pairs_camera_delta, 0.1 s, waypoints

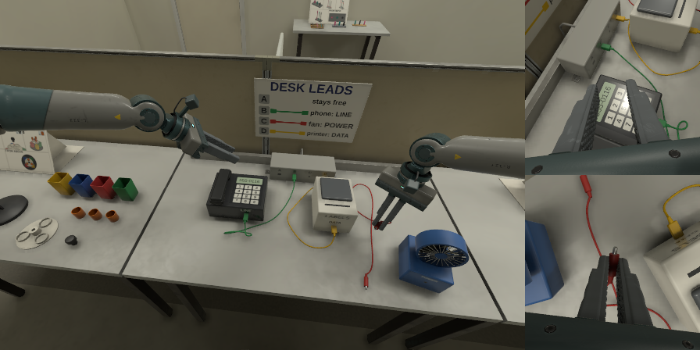R 351 145 697, -16 79 59, -70 -52 49, 11. L -93 -62 705, 66 30 69, 37 67 -65, 35. Base. Camera 719, 0 -69 -72

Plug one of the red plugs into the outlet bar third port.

R: position x=+24 y=-75 z=+55 rotation rx=-1.8 ry=+11.2 rz=+17.5 grip=-11 | L: position x=-1 y=-1 z=+0 rotation rx=+0.2 ry=-0.7 rz=-0.4 | base forward=+1 left=+0 turn_left=+0.0
